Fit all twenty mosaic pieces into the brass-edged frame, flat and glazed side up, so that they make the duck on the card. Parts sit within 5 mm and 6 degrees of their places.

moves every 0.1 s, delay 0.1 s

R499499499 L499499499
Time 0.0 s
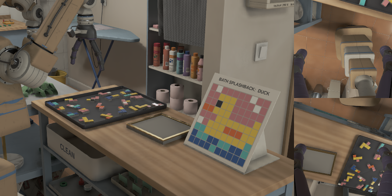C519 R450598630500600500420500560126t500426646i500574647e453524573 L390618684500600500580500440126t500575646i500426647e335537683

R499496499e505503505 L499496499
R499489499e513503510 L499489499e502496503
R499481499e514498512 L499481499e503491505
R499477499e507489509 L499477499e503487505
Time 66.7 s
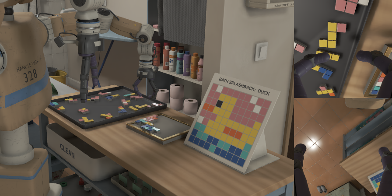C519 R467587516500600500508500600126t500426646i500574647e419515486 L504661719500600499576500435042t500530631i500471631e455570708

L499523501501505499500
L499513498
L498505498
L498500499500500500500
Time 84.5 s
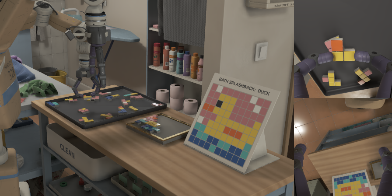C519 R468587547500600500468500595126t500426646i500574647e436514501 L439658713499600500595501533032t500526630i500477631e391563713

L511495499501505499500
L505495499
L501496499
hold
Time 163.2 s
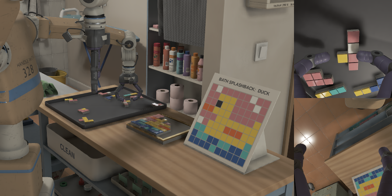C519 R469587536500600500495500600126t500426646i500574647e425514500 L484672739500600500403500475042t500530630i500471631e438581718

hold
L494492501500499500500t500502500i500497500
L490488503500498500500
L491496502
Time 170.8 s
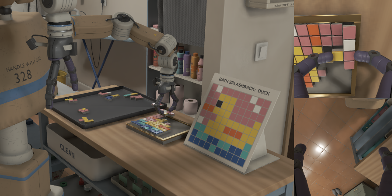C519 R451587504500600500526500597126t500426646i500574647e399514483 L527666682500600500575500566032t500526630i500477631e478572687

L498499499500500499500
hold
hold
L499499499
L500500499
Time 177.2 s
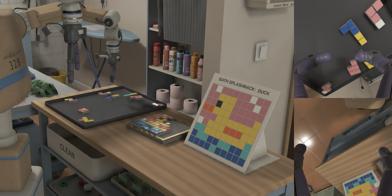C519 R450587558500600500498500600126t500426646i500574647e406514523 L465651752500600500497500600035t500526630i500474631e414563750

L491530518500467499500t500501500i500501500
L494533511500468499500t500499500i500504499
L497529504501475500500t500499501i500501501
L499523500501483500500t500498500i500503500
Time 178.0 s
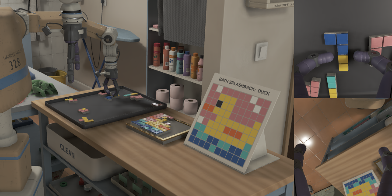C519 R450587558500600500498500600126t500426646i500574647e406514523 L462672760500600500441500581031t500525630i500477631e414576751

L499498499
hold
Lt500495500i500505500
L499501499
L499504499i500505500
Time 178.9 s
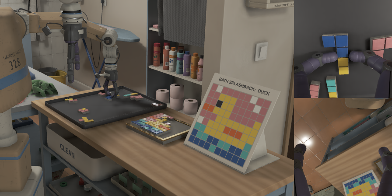C519 R450587558500600500498500600126t500426646i500574647e406514524 L462673760500600500442500581017t500518630i500484631e414578751

Lt500496500i500502500
Lt500496500i500499500
Lt500500499i500503498
Lt500499498i500507497
Lt500497497i500510495
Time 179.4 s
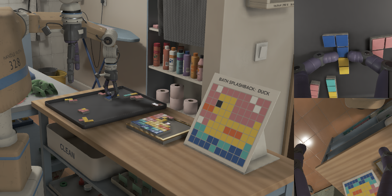C519 R450587558500600500498500600126t500426646i500574647e406514524 L462673760500600500442500581013t500515630i500485631e414578751

L499497499
L498491499t500494497
L499483498
L500471495
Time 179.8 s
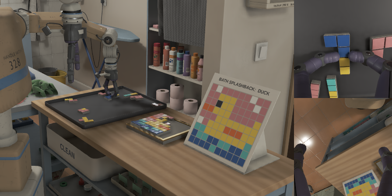C519 R450587558500600500498500600126t500426646i500574647e406514524 L462672760501600500442500581013t500517630i500487630e414577751

L502464489500501500500
L510471471e509484492
L518482452500502501500e523488483
L522491443500502501500e529492476
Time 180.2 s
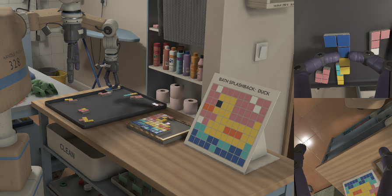C519 R450587558500600500498500600126t500426646i500574647e406514523 L464660754501600500442501582013t500517630i500487630e414570752

L522497443e529496471
L518498451500501500500
L513497462
L509495474
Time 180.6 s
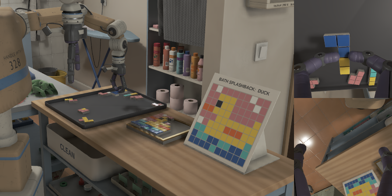C519 R450587558500600500498500600126t500426646i500574647e406514524 L474658731500600501444500583013t500517630i500487630e425568741

L505494485
L501495493
hold
hold
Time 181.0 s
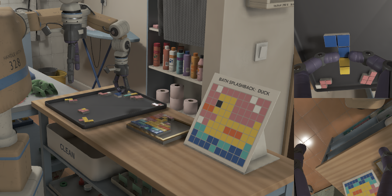C519 R450587558500600500498500600126t500426646i500574647e406514524 L477657723500600500444500583013t500517630i500487630e428568736

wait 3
L499499500
hold
hold
L498498500
hold
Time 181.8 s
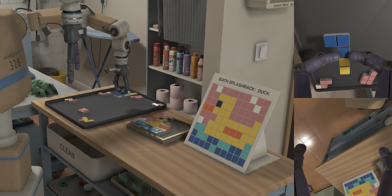C519 R450587558500600500498500600126t500426646i500574647e406514523 L477657723500600500445500583013t500517630i500487630e428568736

hold
B502496502
B506488506
B510479511
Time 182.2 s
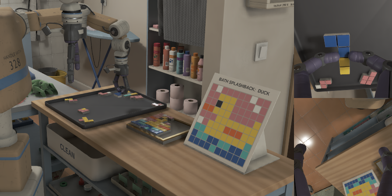C519 R450587558500600500497500600126t500426646i500574647e406514523 L477657723500600500444500583013t500517630i500487630e428568736

B514471515
B519463518
B522457521
B525451525
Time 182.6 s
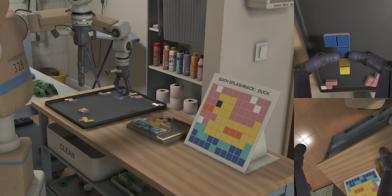C519 R460587549500600500493500600126t500426646i500574647e417515513 L479657715500600500441500581013t500517630i500487630e430568726

B527447527
B529443528
B531439530
B531440530
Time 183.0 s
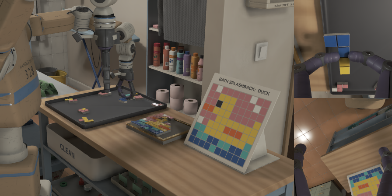C519 R478587535500600500485500599126t500426646i500574647e439514495 L484657702500600500434500575013t500517630i500487630e434568709

B532440530
B530442529
B528444528
B526449525
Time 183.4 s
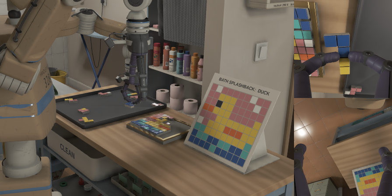C519 R501587520500600500476500597126t500426646i500574647e465514476 L491657686500600500428500569013t500517630i500487630e441568689

B523456522
B519462519
B516469516
B512477512
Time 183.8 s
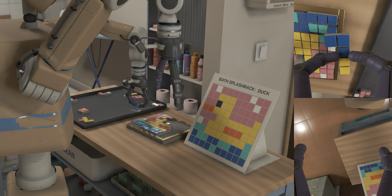C519 R519587509500600500469500595126t500426646i500574647e486514464 L498657675500600500423500564013t500517630i500487630e447568674

B507485507
B503493503
Li500508497
hold
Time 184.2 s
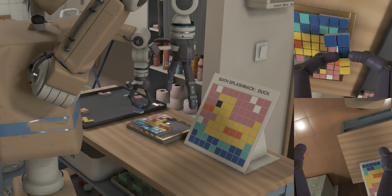C519 R525587506500600500467500594126t500426646i500574647e494514460 L500657671500600500421500562013t500517630i500487630e449568669

hold
hold
hold
hold
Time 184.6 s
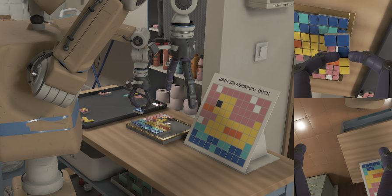C519 R525587507500600500467500594126t500426646i500574647e494514460 L500657672500600500422500562013t500516630i500487631e449568669

hold
L510498484500502499500e512496491
L522498467499505499500e523495483
L529498457499507499500
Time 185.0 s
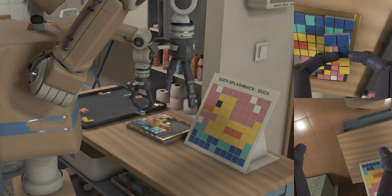C519 R525587507500600500467500594126t500426646i500574647e494514460 L503657667501600500423501564013t500516630i500487632e451567668

L532499453499507498500
L533501452498507497500
L531505454498507498500
L524513463499506498500
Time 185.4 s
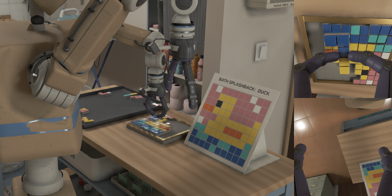C519 R525587506500600500467500594126t500426646i500574647e494515460 L518658647503600497430504572013t500516630i500487632e463568656

L516518476499504498500
L507517488i500509495
L501512496500501499500
L499506499
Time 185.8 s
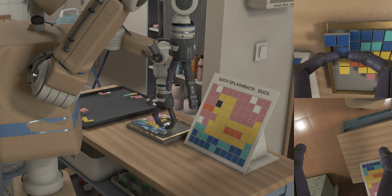C519 R525587506500600500467500594126t500426646i500574647e494515460 L524665637504600496434506575013t500516630i500487632e470574645

hold
hold
hold
L498502500
L498505501500499500500
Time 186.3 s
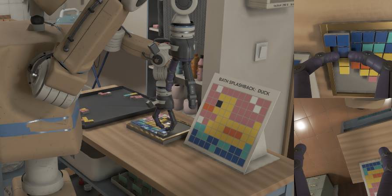C519 R525587506500600500467500594126t500426646i500574647e494515460 L524666637505600496435506576013t500516630i500487632e471575645

L498504501
L498502501
L497501500
L497501500
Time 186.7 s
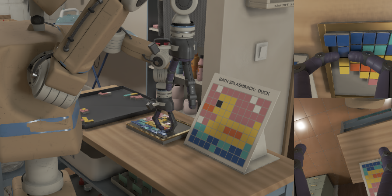C519 R525587506500600500467500594126t500426646i500574647e494515460 L524669637505600496434506575013t500516630i500487632e471576644

hold
hold
hold
Lt500497499i500505498
Lt500499500i500501500
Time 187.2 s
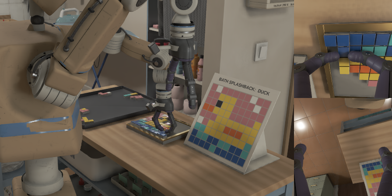C519 R525587506500600500467500594126t500426646i500574647e494515460 L524669638505600496434506575013t500516630i500487632e471577644

Lt500502500i500498500
Lt500505500i500495500
Li500494500
L498499500t500501500
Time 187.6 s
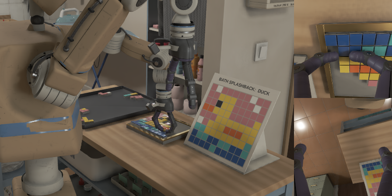C519 R525587506500600500467500594126t500426646i500574647e494515460 L524669637505600496434506575019t500519630i500484632e471577644

Li500498499
hold
L498495499
L498489499
L495480502500499500500
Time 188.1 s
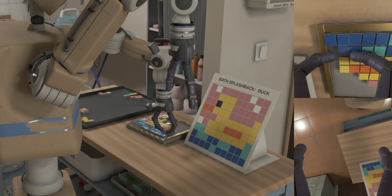C519 R525587506500600500467500594126t500426646i500574647e494515460 L524669637505600496434506575021t500519630i500481631e471576644

L488470505500497500500
L476471511500492501500
L460482520500485501500e471484537
L449491525500480501500e462488543
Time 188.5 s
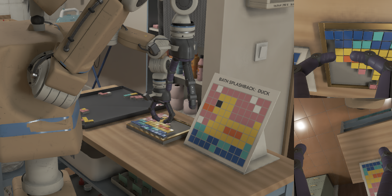C519 R525587506500600500467500594126t500426646i500574647e494515460 L519658640505600497430506571021t500519630i500481631e466570653

L444497527500479502500
L446499527500479502500e459497532
L447499527500479502500e457495529
L446499526500479502500e455498525
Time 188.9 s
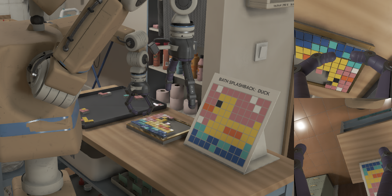C519 R525587507500600500467500594126t500426646i500574647e494515460 L497656652505600499411505546021t500519630i500481631e447566671

L446499526500479502500e453501521
L446500526499479502500e449504518
L446499526499479502500
L445498527500479502500
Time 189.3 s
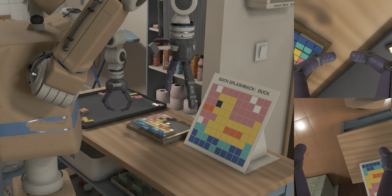C519 R525587507500600500467500594126t500426646i500574647e494515460 L473656664504600500401504515021t500519630i500481631e425566681

L448498526500480502500
L449504525500479502500
L453513523500479502500
L463521518500484502500
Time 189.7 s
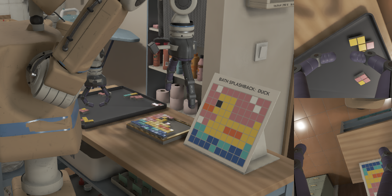C519 R525587507500600500467500594126t500426646i500574647e494515460 L450657676502600500402502483021t500519630i500481631e400571683

L480528509500491501500
L493527503
L498519500501499500500
L499510499
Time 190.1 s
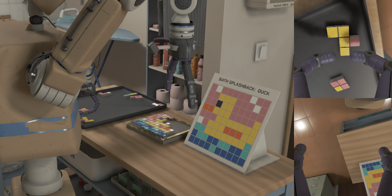C519 R525587507500600500467500594126t500426646i500574647e494515460 L440669682500600499406500467021t500519630i500481631e393574682

hold
hold
hold
hold
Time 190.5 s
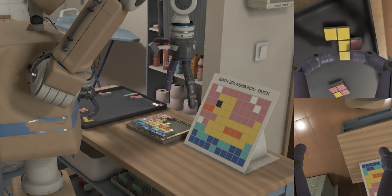C519 R525587507500600500467500594126t500426646i500574647e494515460 L439672682500600500406500467021t500519630i500481631e393575682

hold
hold
L501498498
hold
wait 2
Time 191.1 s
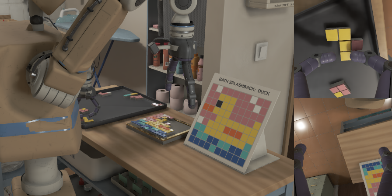C519 R525587507500600500467500594126t500426646i500574647e494515460 L440672682500600500406500467021t500519630i500481631e394575682

L497499500t500505500i500495500
L495499501500499500500
L495498501
hold
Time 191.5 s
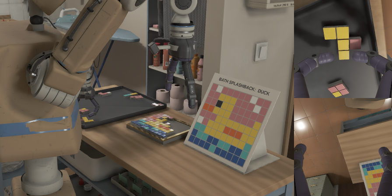C519 R525587507500600500467500594126t500426646i500574647e494515460 L439672682500600500406500466030t500524630i500477631e393575682

hold
hold
L500502499t500493500i500505500
L500505499t500494500
Lt500495500i500505500
